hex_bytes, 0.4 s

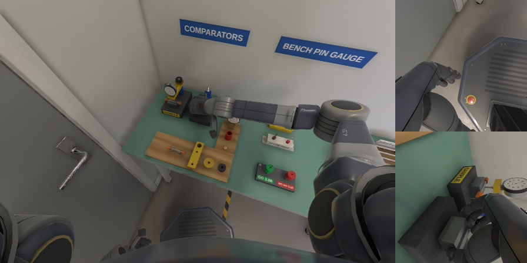R 21 593 488, 20 79 58, -97 7 24, 44, tips 16 19 124, 21 79 125, 4 77 125, -13 72 122, -28 73 109. L -211 917 -80, 58 74 -34, 51 -66 -55, 96, tips 15 12 123, 21 -106 124, 4 -106 125, -13 -107 122, -28 -104 102. Base. Head -4 58. Camera 1513, 0 85 53, 100 0 0

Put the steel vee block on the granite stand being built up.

81C808834800800800B137F579F82D80483E8137FE82280C7FE812800800800800800800800800800800000800800800800800800800800800800800800800800800800800800800800
